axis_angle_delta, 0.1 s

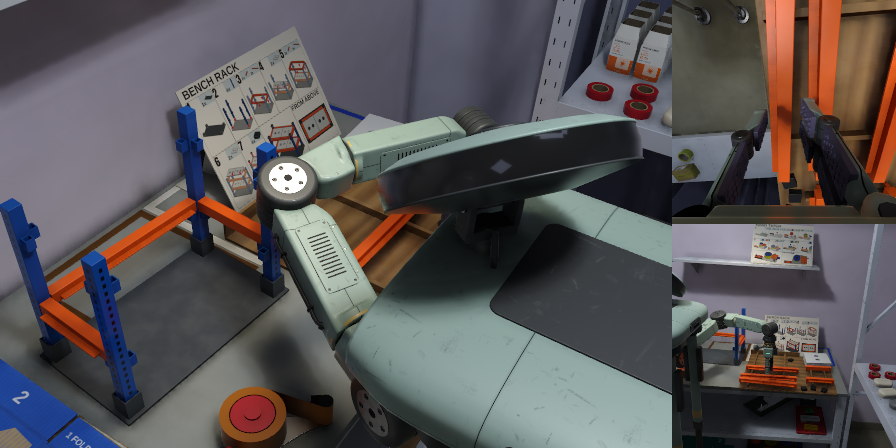R 364 -467 121, 0 0 -100, 100 -8 0, 36. Base. Camera -40 584 1043, 43 -65 -63, -83 -56 2

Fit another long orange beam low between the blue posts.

position: 0.1 -0.1 -2.8; rotation: -0.56 -0.64 -0.53 0.1
base: 0.0 0.0 0.0
